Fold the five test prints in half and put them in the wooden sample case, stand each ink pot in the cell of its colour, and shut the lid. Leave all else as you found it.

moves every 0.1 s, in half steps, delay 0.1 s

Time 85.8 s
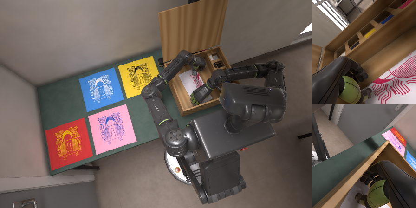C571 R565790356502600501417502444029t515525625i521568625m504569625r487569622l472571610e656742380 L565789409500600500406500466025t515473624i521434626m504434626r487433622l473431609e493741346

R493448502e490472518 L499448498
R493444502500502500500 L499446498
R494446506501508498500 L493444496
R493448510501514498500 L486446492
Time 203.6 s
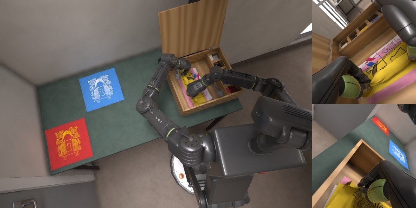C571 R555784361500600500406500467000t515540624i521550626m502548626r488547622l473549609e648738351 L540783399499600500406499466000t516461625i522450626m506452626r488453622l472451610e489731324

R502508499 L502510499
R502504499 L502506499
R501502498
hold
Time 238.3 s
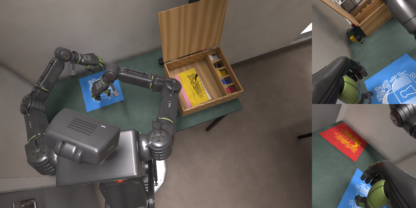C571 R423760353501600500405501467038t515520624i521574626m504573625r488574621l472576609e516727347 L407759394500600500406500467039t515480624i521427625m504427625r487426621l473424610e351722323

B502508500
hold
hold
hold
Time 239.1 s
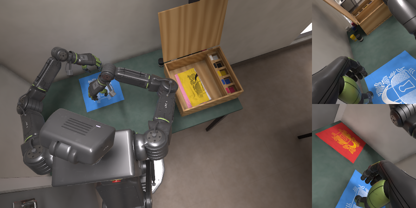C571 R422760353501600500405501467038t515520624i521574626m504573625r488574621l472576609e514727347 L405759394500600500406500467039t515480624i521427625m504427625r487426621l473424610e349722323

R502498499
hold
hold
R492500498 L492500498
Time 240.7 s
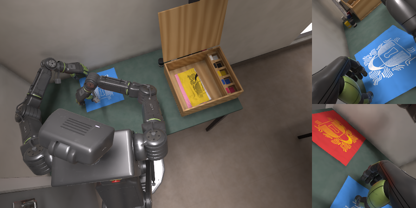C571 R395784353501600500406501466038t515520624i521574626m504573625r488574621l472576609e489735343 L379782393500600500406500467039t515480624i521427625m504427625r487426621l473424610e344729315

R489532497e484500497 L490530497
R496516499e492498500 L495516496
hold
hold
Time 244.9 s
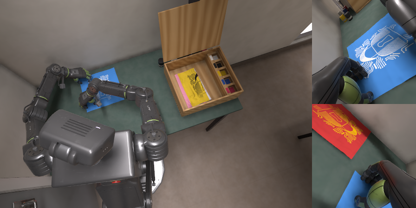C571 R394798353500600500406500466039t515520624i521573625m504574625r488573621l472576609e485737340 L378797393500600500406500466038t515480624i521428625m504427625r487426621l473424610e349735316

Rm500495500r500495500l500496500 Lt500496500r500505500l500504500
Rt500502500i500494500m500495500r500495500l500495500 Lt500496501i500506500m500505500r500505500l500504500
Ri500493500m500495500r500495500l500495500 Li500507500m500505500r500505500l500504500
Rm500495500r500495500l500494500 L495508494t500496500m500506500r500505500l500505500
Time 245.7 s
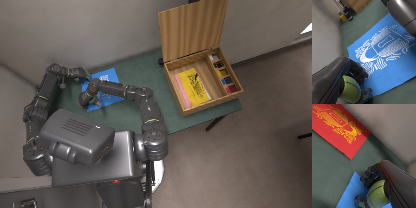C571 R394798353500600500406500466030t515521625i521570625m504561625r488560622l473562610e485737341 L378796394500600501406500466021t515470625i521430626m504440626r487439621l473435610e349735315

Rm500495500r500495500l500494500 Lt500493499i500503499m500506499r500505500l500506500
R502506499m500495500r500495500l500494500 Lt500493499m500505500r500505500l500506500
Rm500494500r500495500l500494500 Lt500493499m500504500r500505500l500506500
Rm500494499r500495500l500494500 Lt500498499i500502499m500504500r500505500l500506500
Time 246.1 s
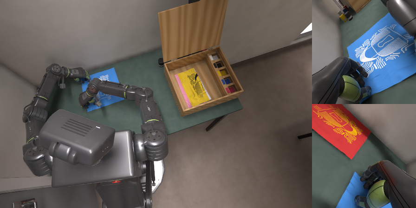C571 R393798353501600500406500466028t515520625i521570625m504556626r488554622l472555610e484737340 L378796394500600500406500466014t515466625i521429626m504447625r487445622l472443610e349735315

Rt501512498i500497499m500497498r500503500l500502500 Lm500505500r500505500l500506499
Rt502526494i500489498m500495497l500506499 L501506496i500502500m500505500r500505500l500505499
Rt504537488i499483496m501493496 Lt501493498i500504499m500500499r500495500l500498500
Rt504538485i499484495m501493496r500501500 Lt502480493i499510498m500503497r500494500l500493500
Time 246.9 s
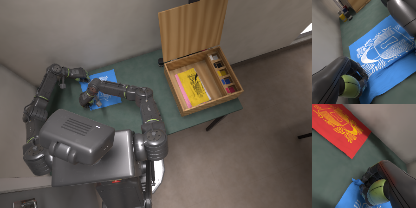C571 R394799353501600500406500466000t517546619i521559623m504547622r488554622l472556609e485738340 L378797394500600500406500466000t518444616i520437624m505455622r487445622l472444609e349735315

Rt502517492i499486496m501493498r500497500l501497500 Lt501489494r500502500
Rt502518491i499485495m501493498l500497500 Lm500504499
Rt502519490i499485494m500493497r500497500l500497500 L501498496t501488493i499513496m500504499l501501500
Rt501520490i499485494 Lr500501500
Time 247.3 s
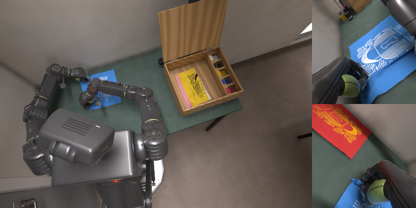C571 R394799353500600500406500466000t519547620i522558624m507545624r488550622l472552609e485737340 L378797394500600500406500466000t518443617i521437624m505457622r487446622l472444609e349735315

Rl500498500 Lt497517508i500497501m499495503r500502500
Ri498484494 Lt497513508i500502501m499497503r500505500l500505500
Rt501520489r500499500 Lm499497503r500506500
Ri498483493l500499500 Lt498503503l500505500
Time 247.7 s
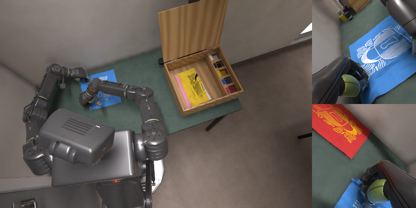C571 R394799353500600500406500466000t518548620i522559625m505539621r488548622l472550609e485737341 L378797394500600500406500466000t517451622i521437625m505455624r487449622l473446609e349735315

Lt498500501i500505500
L501494496i500505500
L499488496i500506500
L499484496i500506499
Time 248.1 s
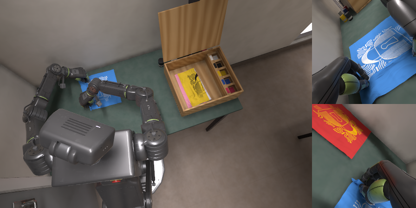C571 R394799353500600500406500466000t518548620i521559625m505539621r488548622l472549609e485737340 L378796393500600500406500466000t516452624i521440626m504455625r487453622l472451609e348735315

L499482496500502500500i500507499
Li500507499
L502494499i500507499
Li500508499
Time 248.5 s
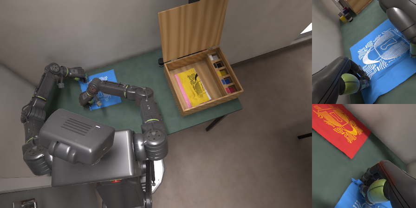C571 R394799353501600500406500466000t518548620i521559625m505539621r488548622l472549609e485737340 L377794393500600500406500467000t516453625i521443626m504455625r487453622l472451609e348734315

Lt499503500i500504499m500495501r500496500l500496500
hold
Li499504498
Lt499499499m500497500
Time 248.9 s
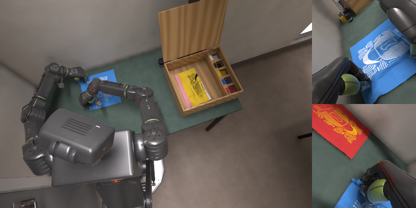C571 R394799353501600500406500466000t518548620i521559625m505539621r488548622l472549609e485737340 L377794393500600500406500467000t516458625i522447626m504452625r487451622l473448609e348734315

Lt499501499i500494501m500495500r500496500l499497501
Lt500510500i500488501m500488500r500489501l499490501
Lt500516499i501480500m500477501r500477501l499483501
Lt500519499i500480499m500483500r500482500l501481500
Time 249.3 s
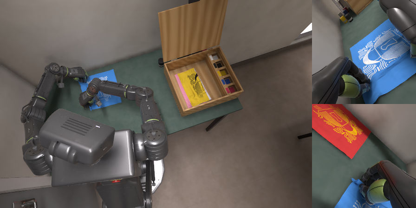C571 R394799353501600500406500466000t518548620i521559625m505539621r488548622l472549609e485737340 L377794393500600500406500467001t515462625i521446627m504446625r487446622l472444610e348734315

Lm500487499r501490499
Lm500495499r500495499l501492499
hold
hold
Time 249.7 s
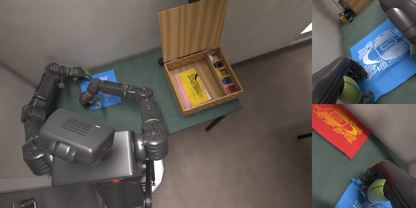C571 R394799353501600500406500466000t518548620i521559625m505539621r488548622l472549609e485737340 L377794393500600500406500467039t515480624i521426626m504426625r488427622l472424610e348734315

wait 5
L503496497
hold
hold
L502498499500498500500
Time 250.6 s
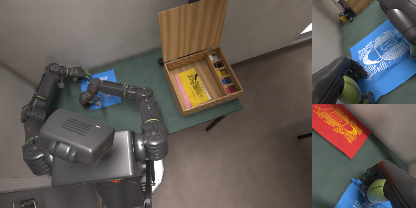C571 R394799353501600500406500466000t518548620i521559625m505539621r488548622l472549609e485737340 L378794393500600500406500467040t515480624i521426626m504426625r487425622l472423609e347734315

hold
hold
L501496496
hold
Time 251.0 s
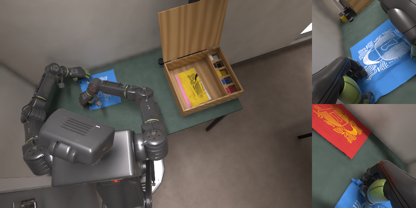C571 R394799353501600500406500466000t518548620i521559625m505539621r488548622l472549609e485737340 L378794393500600500406500466040t515480624i521426626m504426625r487425622l472423609e347734314

hold
L501502498
L501506496
L502508494500502500500
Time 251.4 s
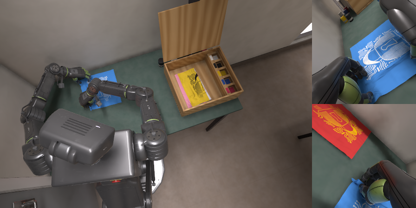C571 R394799353501600500406500466000t518548620i521559625m505539621r488548622l472549609e485737340 L377794393500600500406500466040t515480624i521426626m504426625r487425622l472423609e347734314

L501508496
L501504496
hold
hold
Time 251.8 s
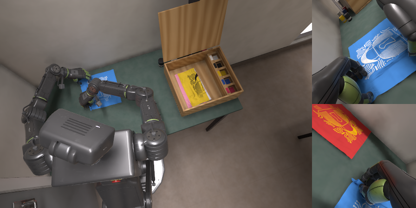C571 R394799353501600500406500466000t518548620i521559625m505539621r488548622l472549609e485737340 L377796392500600500406500467040t515480624i521426626m504426625r487425622l472423609e348735314

L502498499
hold
L502500499
L501504498
L501506498
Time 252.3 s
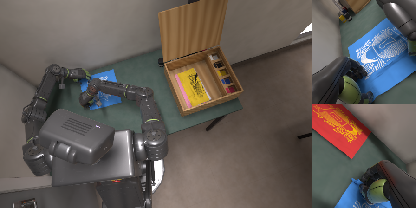C571 R394799353501600500406500466000t518548620i521559625m505539621r488548622l472549609e485737340 L377796392500600500406500467040t515480624i521426626m504426625r487425622l472423609e348735314

L501506496
L501508496
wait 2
L501506496
Li500498500
hold
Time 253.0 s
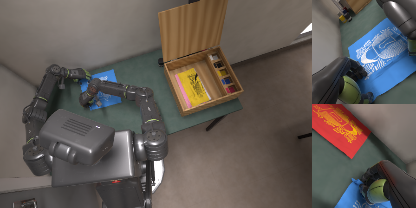C571 R394799353501600500406500466000t518548620i521559625m505539620r488548622l472549609e485737340 L378797392500600500406500467040t515481624i521426625m504426625r487425622l472423609e348735314

Lt501499501
Li500498500
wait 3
L501506496498500501500
L501506496497500503500
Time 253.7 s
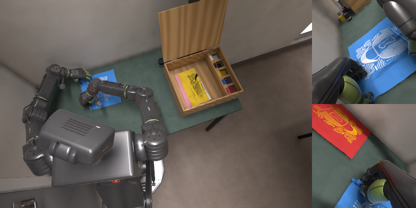C571 R394799353500600500406500466000t518548620i521559625m505539620r488548622l472549609e485737340 L378797393499600500406500467041t515481625i521425625m504426625r487425622l472423609e349735315

Li500500501
Lt501500499
Lm500499501
Li500499500
L499508496t499500500
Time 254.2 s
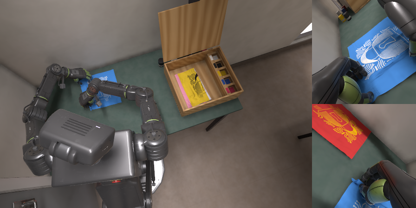C571 R394799353501600500406500466000t518548620i521559625m505539620r488548622l472549609e485737340 L378797393499600499406499467040t516481624i521426625m504426625r487425622l472423609e349735315

Lm500499500
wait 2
L499506496499500502500
L499508496500500500500
hold
L499506496
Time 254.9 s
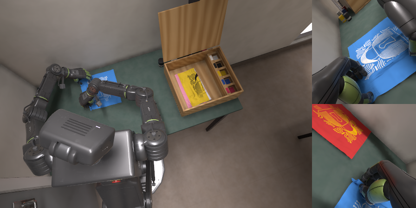C571 R394799353501600500406500466000t518548620i521559625m505539620r488548622l472549609e485737340 L378797393500600500406500467040t515481624i521426625m504426625r487425622l472423609e349735315

Lm500499501
hold
Lm500498501
hold
Lt500501500
hold
Li500499500
Lm499498501
L499508496
L499508496500500500500
L499506496
hold
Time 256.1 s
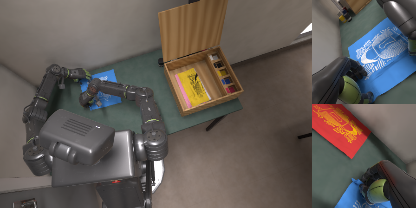C571 R394799353501600500406500466000t518548620i521559625m505538620r488548622l472549609e485737340 L378797392501600500405501467040t515480624i521426625m504426625r487425622l472423609e349735315

hold
Lm500497501
hold
Lt501501501
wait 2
Lt500495500i500504500m500505500r500505500l500504500
Li500505500
Lt500494500m500506500r500505500l500505500
Lt500497499i500505500m500501499r500505500l500505500
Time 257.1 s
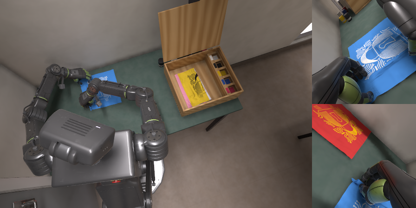C571 R394799353500600500406500466000t518548620i521559625m505538620r488548622l472549609e485737340 L378796393500600500405500467037t515480625i521429625m504427626r487430622l472427609e349735315

Lt500498499i500505500r500505500l500505500
Li500505500r500505500l500505500
Lt500499500i500506500r500505500l500506500
Lr500505500l500506500
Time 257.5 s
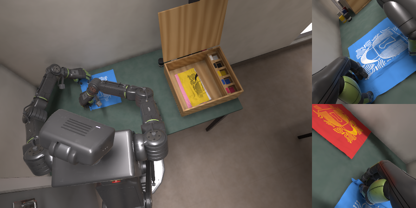C571 R394799353501600500406500466000t518548620i521559625m505538620r488548622l472549609e485737340 L378797393500600500405500467035t515479624i521432626m504428625r487435622l472432609e349735315

Li500506499r500505500l500506500
Lt500492499m500501500r500499500l501499500
Lt502478495i499512496m500505499
Lt503466489i499518494m500509498
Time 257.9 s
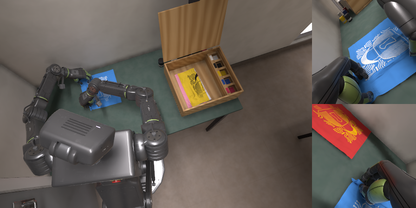C571 R394799353500600500406500466000t518548620i521559625m505538620r488548622l472549609e485737340 L378797393501600500406501467032t515478624i521435626m504428625r487439622l472437609e349735315

Lt504467487i499519493m500510497r500501500l500500499
Lt502480491i500513496m500509498r500503500l500503500
L497504495i500513496m500507499r500504500l500504500
Lt502488495m500505499r500504500l500504500
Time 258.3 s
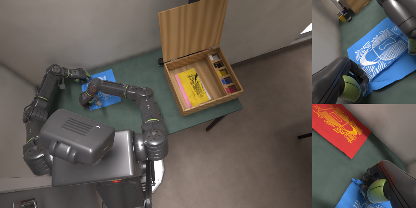C571 R394799353500600500406500466000t518548620i521559625m505538620r488548622l472549609e485737340 L378797393501600500405501467000t516452617i521446623m504438622r487439622l473437609e349735315

L500506494t502487495i499515495m500505500r500505500l500505500
L500508494i498516494m501504500l500504500
Lt503487494m501504500r500504500l500504500
Lt504485493i497517493m500504499r500504500l500504500
